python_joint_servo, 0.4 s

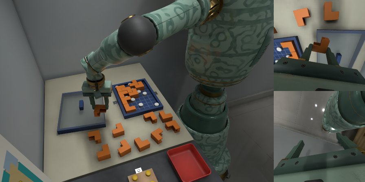R joints -9 58 -45 122 65 -89 79, 131 -282 696, -26 4 -96, 3 100 3, 110. L joints 41 95 -72 106 99 -62 -21, 298 526 831, 0 0 -100, 79 62 0, 45. Torso joints 335. Base. Camera -202 898 1410, 48 -60 -64, -78 -63 0
right.servo_j([-0.160, 1.007, -0.781, 2.121, 1.133, -1.554, 1.374])
right.gripper.move(0.110)
left.servo_j([0.711, 1.653, -1.255, 1.851, 1.726, -1.076, -0.359])
left.gripper.move(0.045)
torso.move(0.335)
base.move(0.000, 0.000, 0.000)

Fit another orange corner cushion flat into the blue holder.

right.servo_j([-0.161, 1.007, -0.780, 2.122, 1.132, -1.552, 1.373])
left.servo_j([0.702, 1.524, -1.208, 2.142, 1.525, -1.276, -0.296])
left.gripper.move(0.043)
